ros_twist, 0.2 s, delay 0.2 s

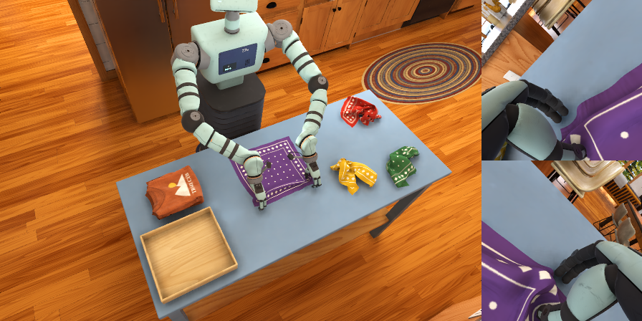R 654 -143 853, 0 0 -100, 99 -14 0, 40, tips 12 13 104, 18 65 105, 3 65 105. L 654 114 853, 0 0 -100, -99 -14 0, 40, tips 12 -13 104, 17 -66 105, 4 -65 105. Base. Camera 1184 -519 2098, -50 26 -82, 42 91 3

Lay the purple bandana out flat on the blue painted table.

right_twist: {linear: {x: 0.000, y: -0.001, z: 0.011}, angular: {x: 0.00, y: 0.00, z: 0.00}}
right_gripper: {position: 0.042}
right_thumb: {thumb_x: 0.000, thumb_y: 0.000, thumb_z: 0.000}
right_index: {index_x: 0.000, index_y: 0.000, index_z: 0.000}
right_middle: {middle_x: 0.000, middle_y: 0.000, middle_z: 0.000}
left_twist: {linear: {x: 0.003, y: 0.001, z: 0.006}, angular: {x: 0.00, y: 0.00, z: 0.00}}
left_gripper: {position: 0.042}
left_thumb: {thumb_x: 0.000, thumb_y: 0.000, thumb_z: 0.000}
left_index: {index_x: 0.000, index_y: 0.000, index_z: 0.000}
left_middle: {middle_x: 0.000, middle_y: 0.000, middle_z: 0.000}
cmd_vel: {linear: {x: 0.000, y: 0.000}, angular: {z: 0.00}}
